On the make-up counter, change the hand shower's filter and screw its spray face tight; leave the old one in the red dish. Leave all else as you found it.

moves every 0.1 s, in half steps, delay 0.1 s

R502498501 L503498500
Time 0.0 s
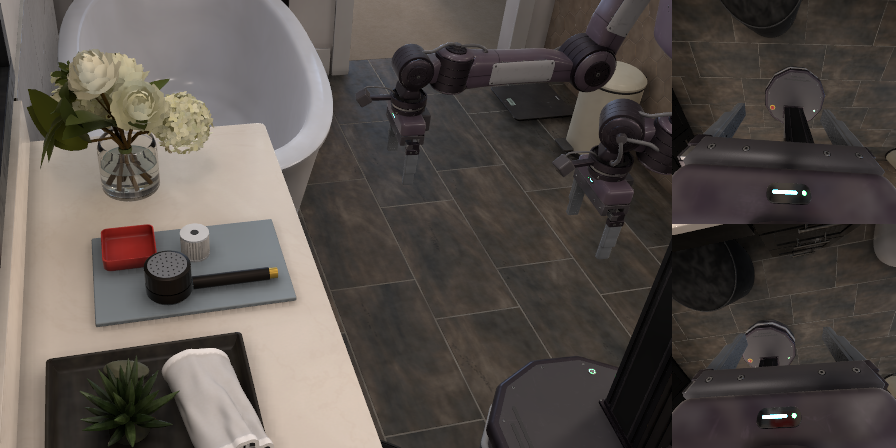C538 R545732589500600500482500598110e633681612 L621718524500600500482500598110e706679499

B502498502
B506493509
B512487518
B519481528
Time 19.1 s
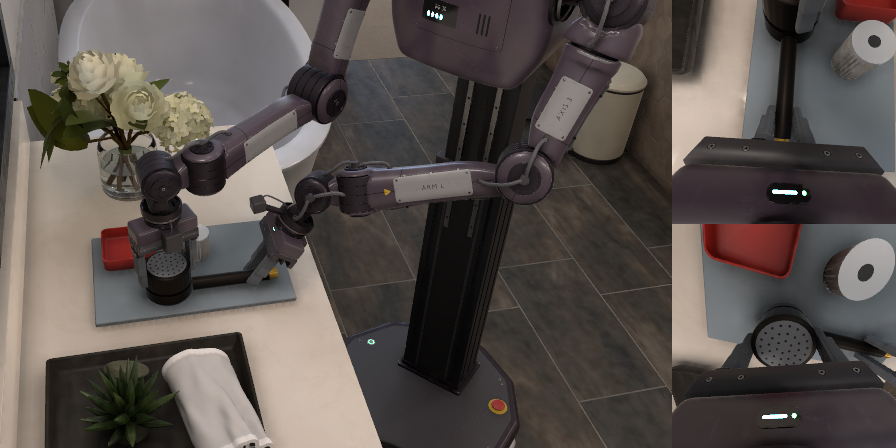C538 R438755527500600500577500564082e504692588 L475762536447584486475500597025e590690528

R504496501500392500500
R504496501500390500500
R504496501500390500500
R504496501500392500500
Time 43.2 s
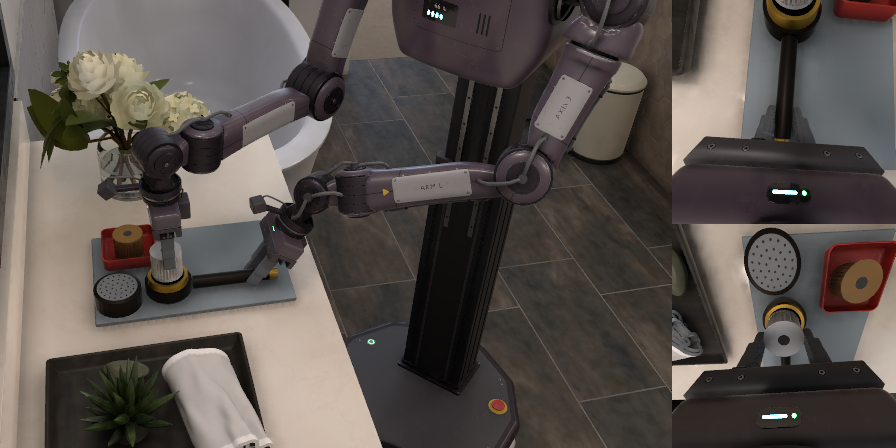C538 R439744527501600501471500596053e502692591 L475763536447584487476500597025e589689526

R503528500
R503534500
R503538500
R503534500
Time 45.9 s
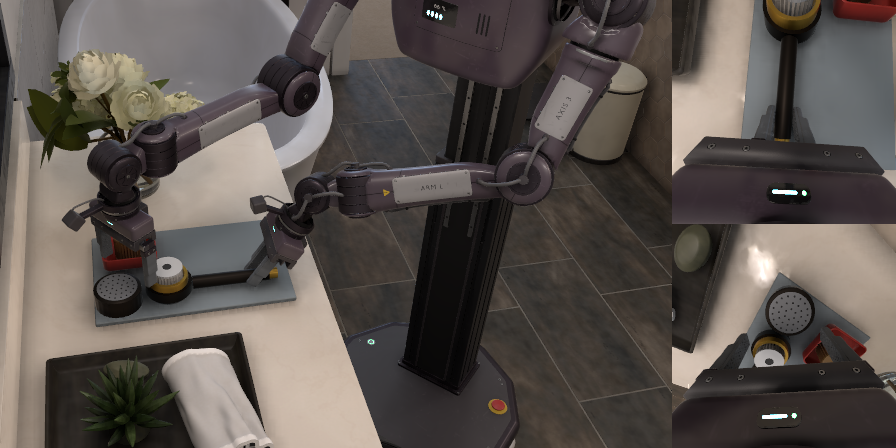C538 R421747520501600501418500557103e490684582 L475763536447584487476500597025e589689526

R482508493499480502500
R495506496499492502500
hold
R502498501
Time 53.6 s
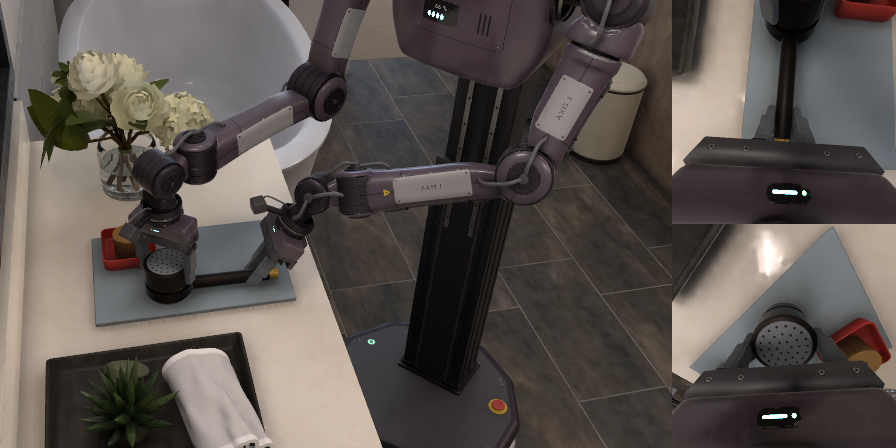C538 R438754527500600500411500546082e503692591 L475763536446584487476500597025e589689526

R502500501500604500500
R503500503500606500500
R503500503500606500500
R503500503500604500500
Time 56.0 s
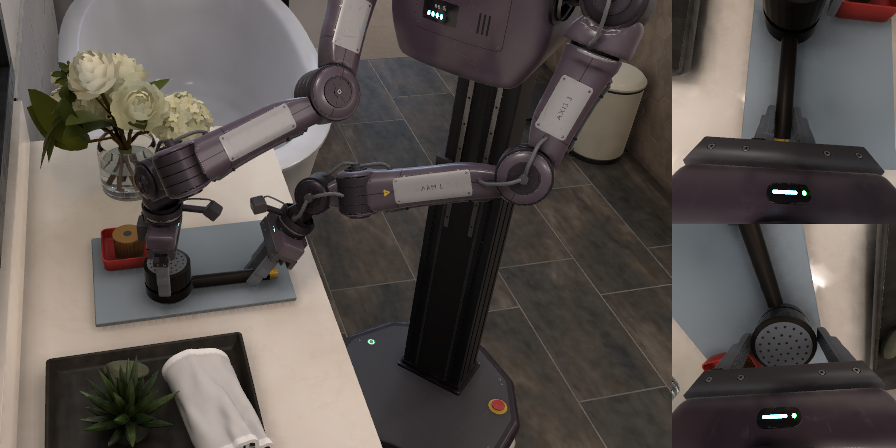C538 R439755528500600500503500400094e507675559 L475763536446584488477500597025e589689526

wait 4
R502498501
hold
hold
hold
R503498500500454500500
R503498500500408500500
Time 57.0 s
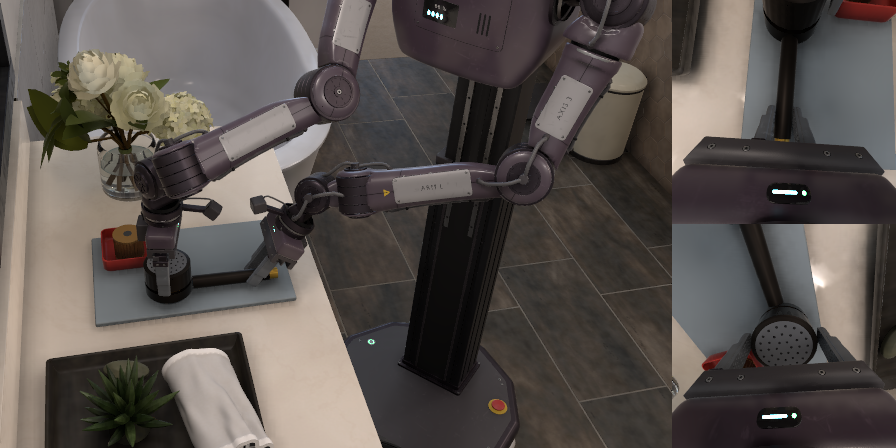C538 R439755528500600500503500400094e507675559 L475763536446584488477500597025e589689526

R502498501500392500500
R502498501500390500500e490522528
R503498503498390499500
R503498503498392499500
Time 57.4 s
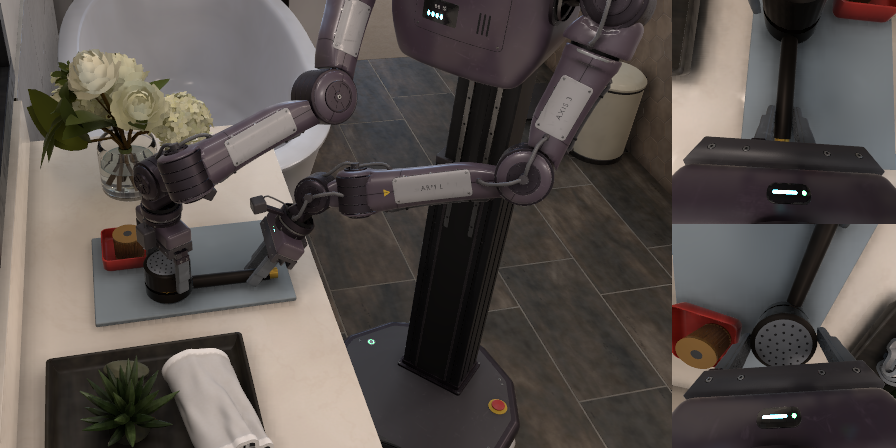C538 R438755528500600500571500430094e506679563 L475763536447584488477500597025e589689526

R502496501500392500500
R504498501500390500500e491522539
R503498500499390502500
R503498503500392500500
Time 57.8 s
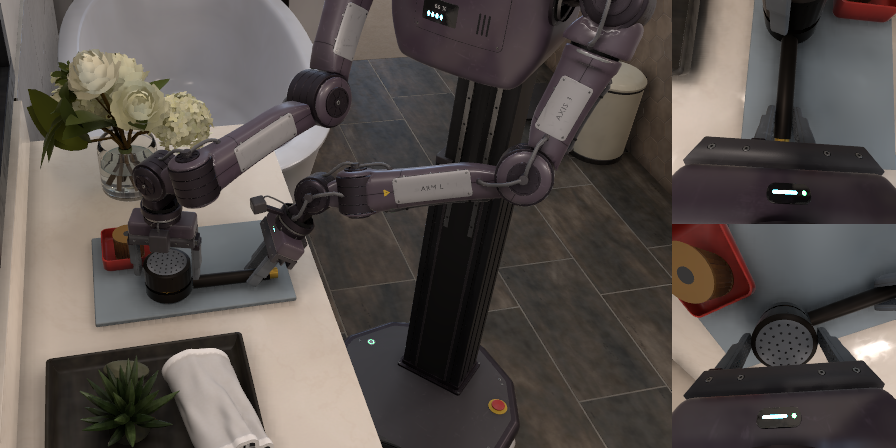C538 R438755528500600501600500506094e504684572 L475763536447584488477500597025e589689526

R502496501498392499500
R502496501498392499500
R502498501500392500500
R503498500499392502500
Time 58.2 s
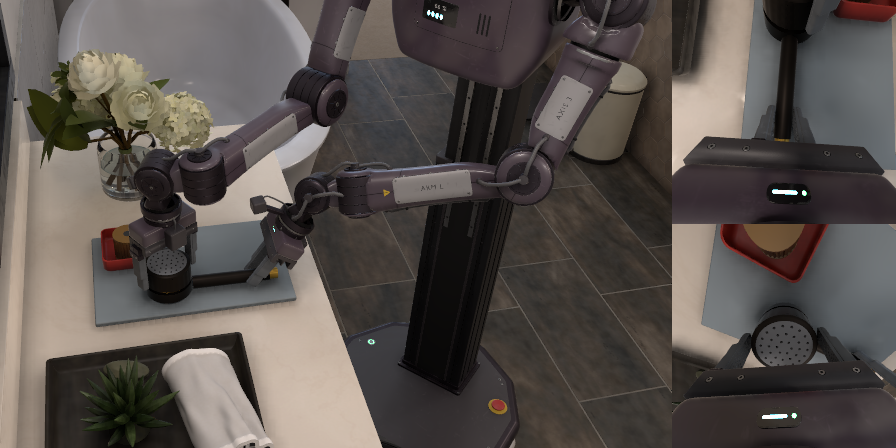C538 R438755528500600500562500578094e503689581 L475763536447584487477500597025e589689526

R503498500498392499500
R503498500498392499500
R502498501499392502500
R502498501499390502500
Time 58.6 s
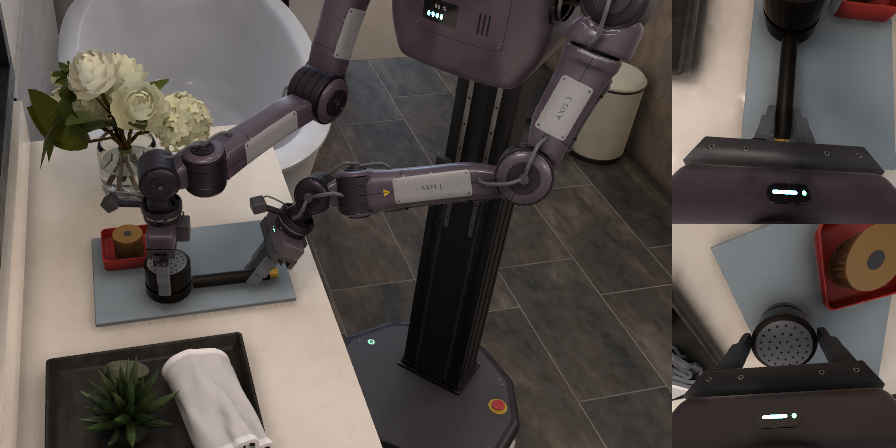C538 R438755528500600500495500600094e504691587 L475763536447584488477500597025e589689526

R502496501500392500500
R503498500500392500500
R503498500500390500500
R502498501500392500500
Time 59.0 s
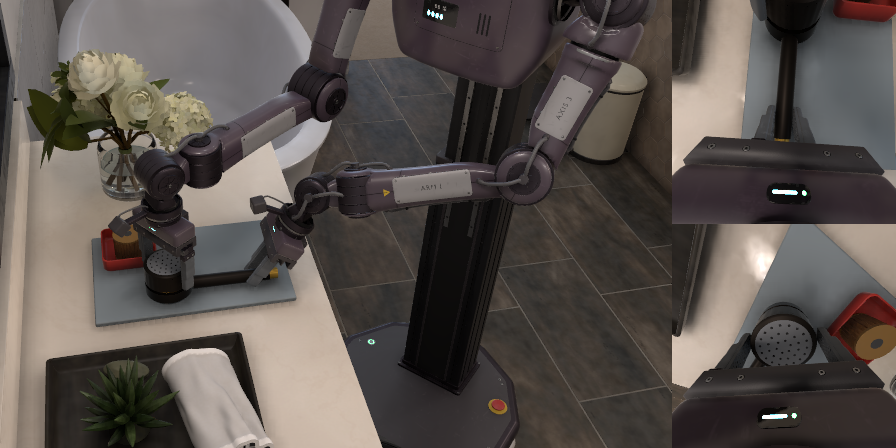C538 R438755528500600500416500554094e504692591 L475763536447584488477500597025e589689526

R502498501500392500500
R503498500498392499500
R503498500498392499500
R503498500500390500500
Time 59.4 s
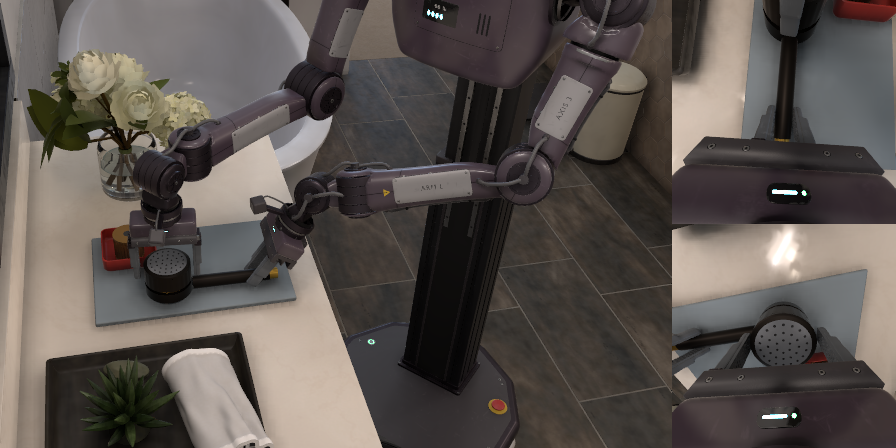C538 R438755528500600500403500474094e502692592 L475763536447584488477500597025e589689526

R503496500500390500500
R503496500500392500500
R502498501500392500500
R502498501500400500500
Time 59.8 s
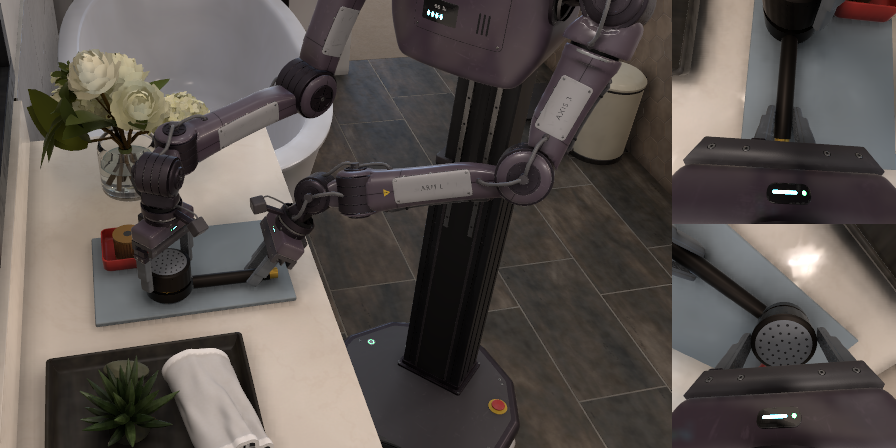C538 R438754528500600500455500411094e497691592 L475763536447584488477500597025e589689526

R504498501498438499500
R504498501498478499500
R504498501500498500500
R503498500500502500477
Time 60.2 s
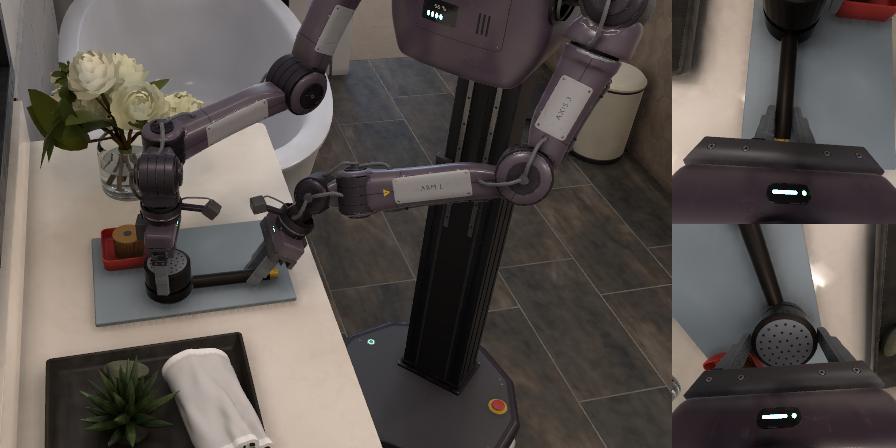C538 R438755528500600500502500400094e494689592 L475763536447584488477500597025e589689526

hold
hold
hold
hold
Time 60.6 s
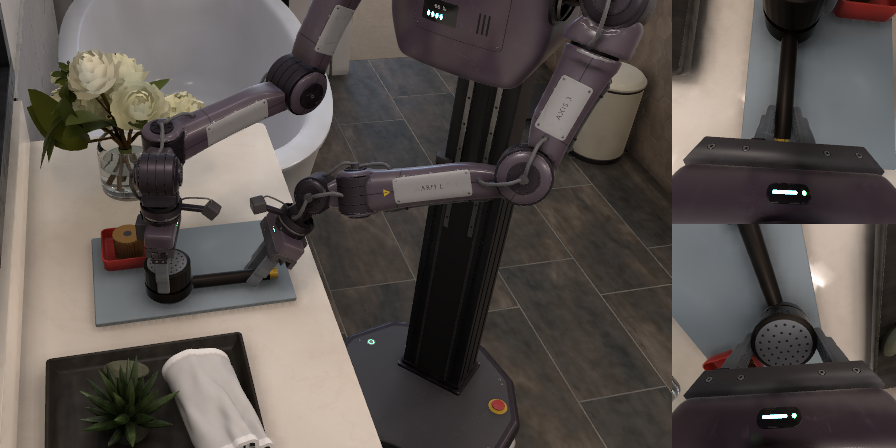C538 R438755528500600500502500400082e493689592 L475763536447584488477500597025e589689526

hold
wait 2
R502498501500546500500
R502498501500592500500
R502498501500608500500
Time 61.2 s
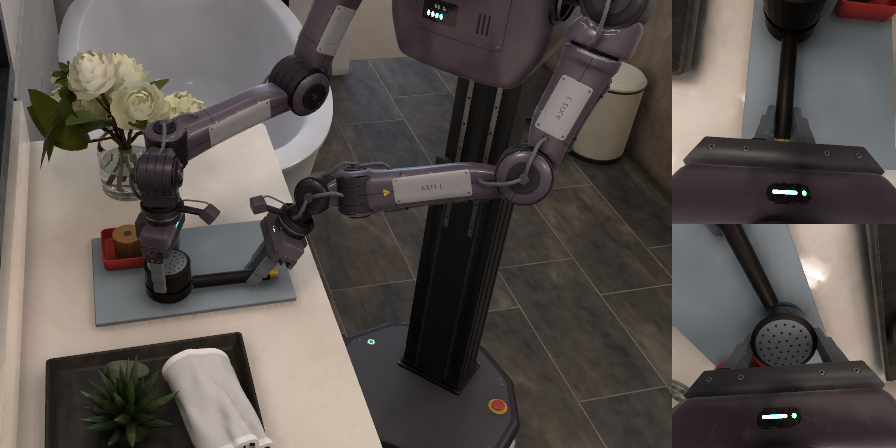C538 R438755528500600500488500401082e495690592 L475763536447584487477500597025e589689526

R502498501500610500500
R503498500500610500500
R503498500500610500500
R503498500500610500500
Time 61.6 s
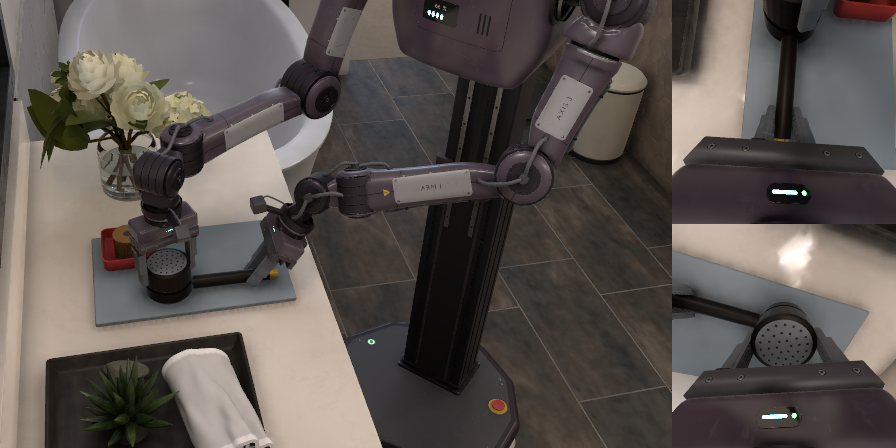C538 R438755528500600500412500452082e500692592 L475763536447584487477500597025e589689526

R503498500500608500500
R503498500500608500500
R500498500500608500500
R500498500500608500500
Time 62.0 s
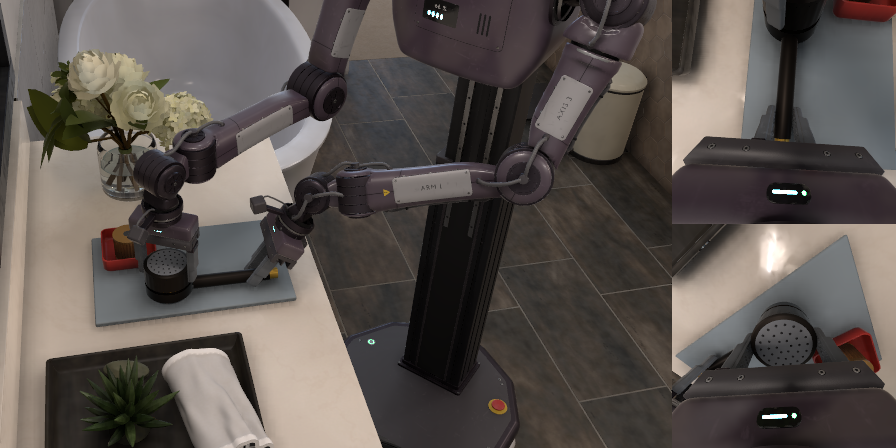C538 R439755528500600500405500532082e503692592 L475763536447584487477500597025e589689526

R500498500500610500500
R500498500500610500500
R500498500500608500500
R500498500500608500500 L503500500500498500500
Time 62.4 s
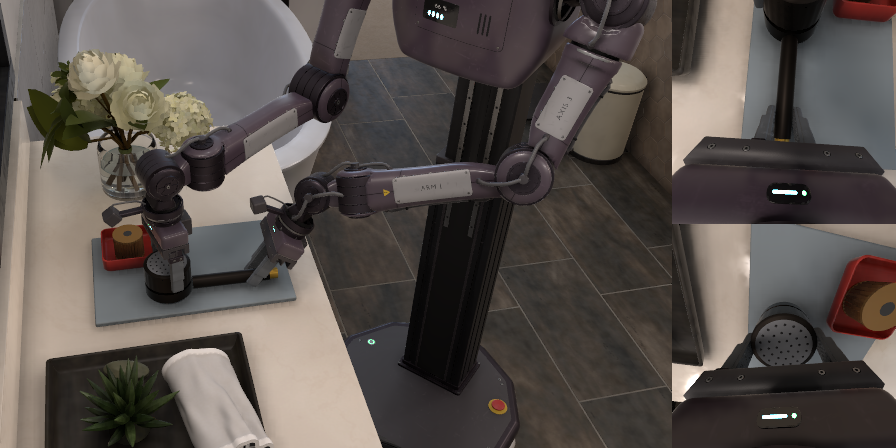C538 R439755528500600500461500592082e504692590 L475763536447584487477500597025e589689526

R500498500500610500500
R500498500500610500500
R500498500500608500500e495484459
R500498500500608500500
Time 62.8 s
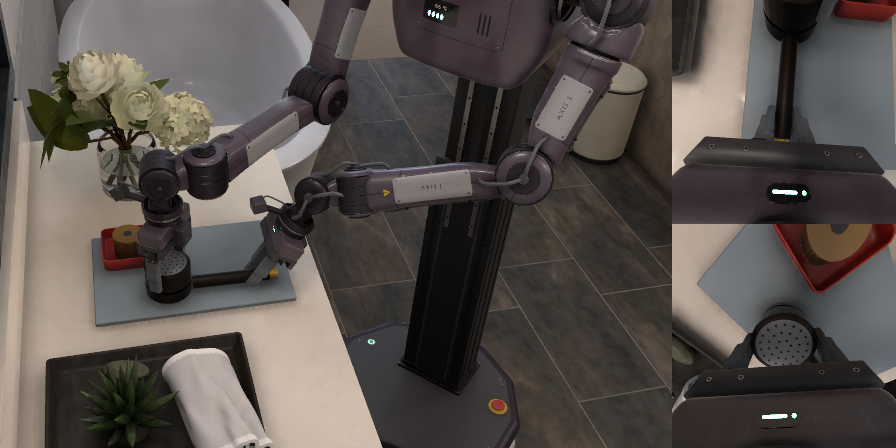C538 R439755528500600500542500591082e504691585 L475763536447584487477500597025e589689526

R500498500500608500500
R499498502500610500500
R502498501500610500500
R502498501500610500500
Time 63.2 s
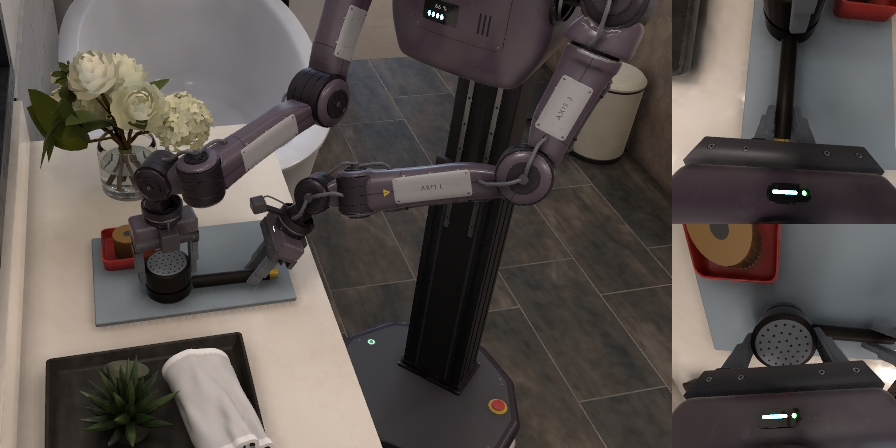C538 R438755528500600500595500530082e504687576 L475763536447584487477500597025e589689526

R502498501500608500500
R502498501500608500500
R502498501500608500500
R502498501500608500500
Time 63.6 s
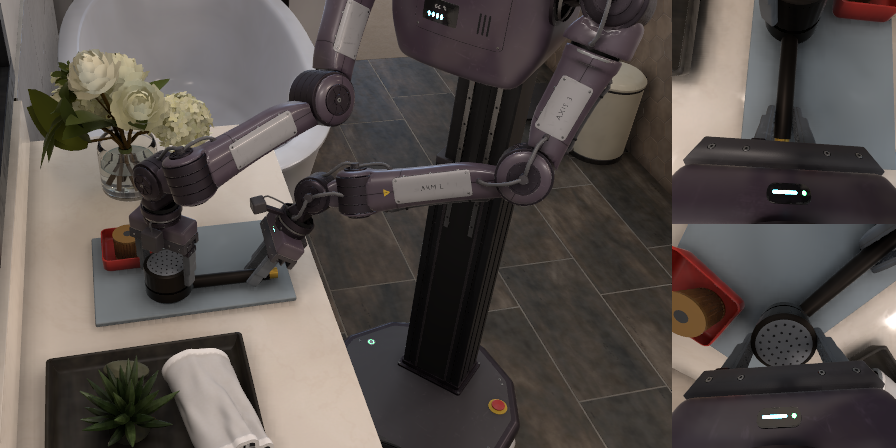C538 R438755528500600500586500449082e505681566 L475763536447584488477500597025e589689526

R502498501500608500500e502480476
R502498501500610500500
R502498501500602500512
R503498500500562500500
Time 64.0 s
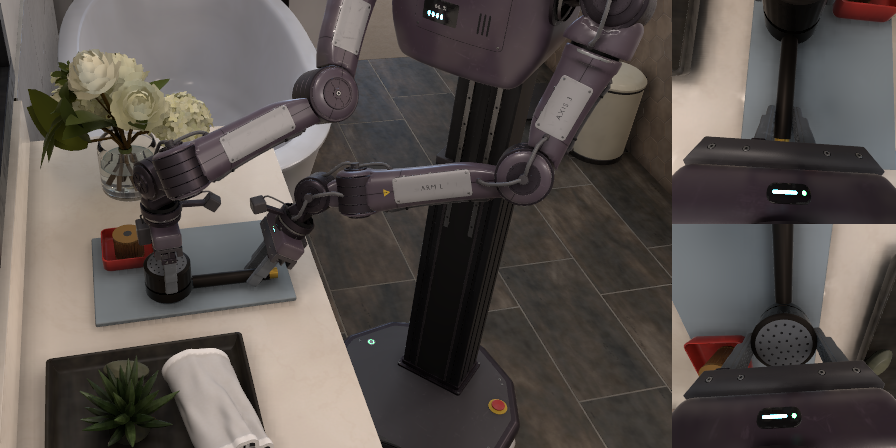C538 R438755528500600500521500402082e506676560 L475763536447584487477500597025e589689526

R503496500500520500500
hold
hold
hold
hold
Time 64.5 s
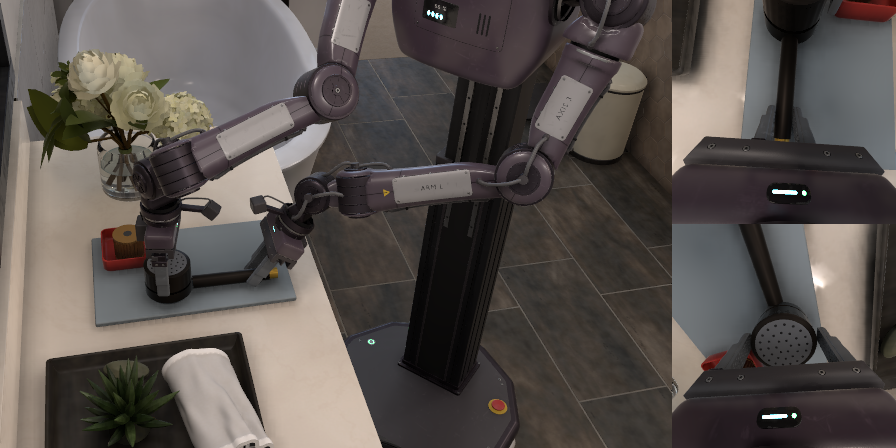C538 R438755528500600500503500400094e506675558 L475763536447584487477500597025e589689526

hold
R502498501500454500500
R502498501500408500500
R503500503500394500500e494522529
R504498501499392502500
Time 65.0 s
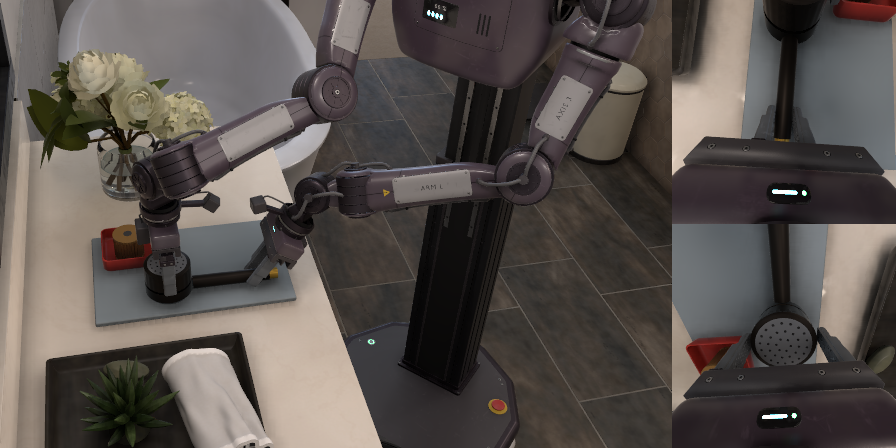C538 R438755528501600500537500407094e506676560 L475763536447584487476500597025e589689526

R504498501499392502500
R502498501500392500500
R503498503500392500500
R503498503500392500500e491524539
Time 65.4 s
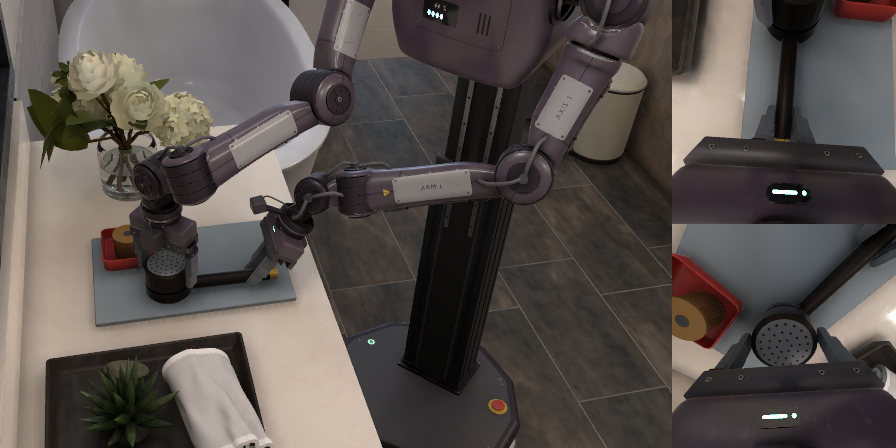C538 R438755528500600500593500464094e505681566 L475763536447584487476500597025e589689526

R504498501500392500500
R503498500500392500500
R503498500498392499500
R502498501498392499500
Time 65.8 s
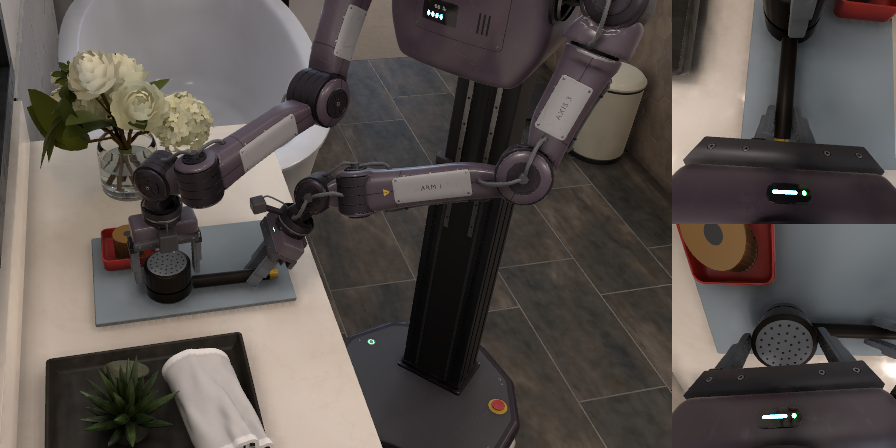C538 R438755528500600501590500544094e504687576 L475763536447584487476500597025e589689526

R502496501500392500500
R503496500499392502500
R503498500497394500500
R503498500498392499500
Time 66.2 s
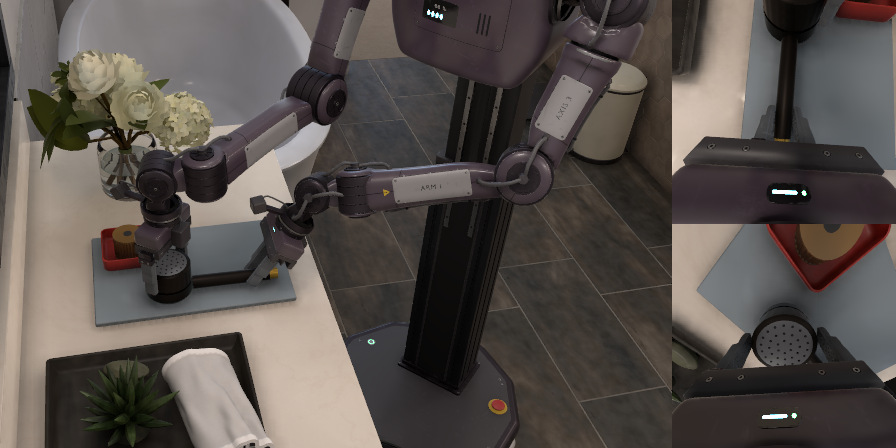C538 R438755528500600501528500596094e503690584 L475763536447584487476500597025e589689526

R502498501500392500500
R502498501500392500500
R503498500500392500500
R503498500500392500500
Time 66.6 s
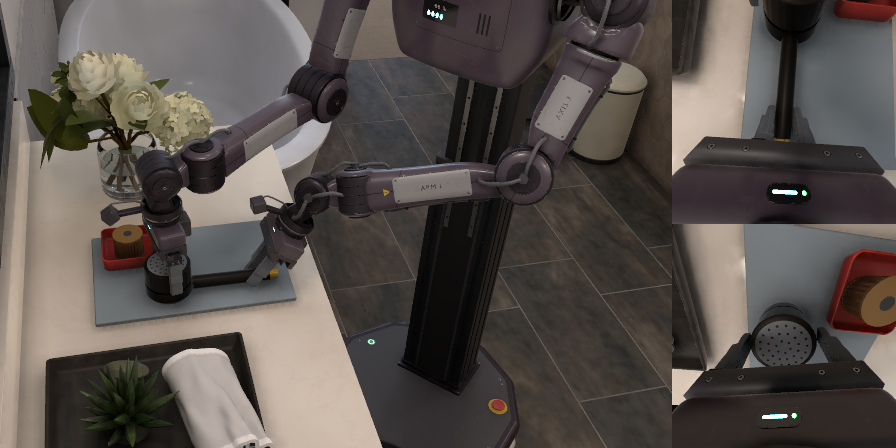C538 R438755528500600500457500590094e504692589 L475763536447584487476500597025e589689526

R503498500498394499500
R502498501498394499500
R503498500499392502500
R503498500499392502500
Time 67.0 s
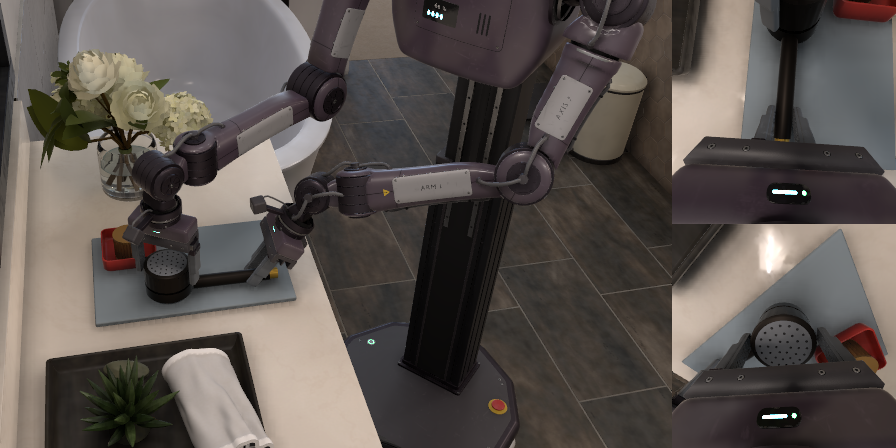C538 R438755528501600500402500520094e503692591 L475763536447584487476500597025e589689526

R503498500500392500500
R503498500500392500500
R502496501500392500500
R504498501500392500500
